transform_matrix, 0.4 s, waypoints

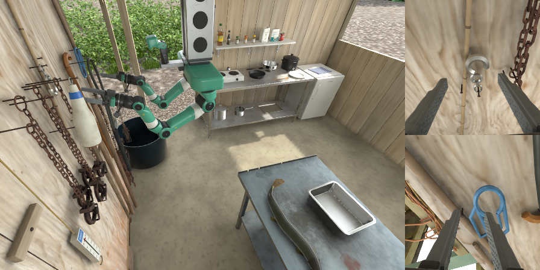R 604 -197 711, 97 -10 23, -3 86 52, 38. L 607 284 826, 94 -1 35, 0 100 1, 80. Base. Camera 295 1177 1251, -21 -73 -65, -96 27 1
right matrix: 0.252 -0.034 0.967 0.604 0.508 0.855 -0.102 -0.197 -0.824 0.517 0.233 0.711; gripper: 0.038
left matrix: 0.348 0.004 0.938 0.607 0.011 1.000 -0.008 0.284 -0.937 0.013 0.348 0.826; gripper: 0.080
base: 0.000 0.000 0.000

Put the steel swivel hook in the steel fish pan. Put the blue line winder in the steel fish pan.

right matrix: 0.203 -0.003 0.979 0.701 0.524 0.845 -0.106 -0.200 -0.827 0.535 0.173 0.739
left matrix: 0.298 -0.001 0.955 0.702 0.008 1.000 -0.001 0.295 -0.955 0.008 0.298 0.867
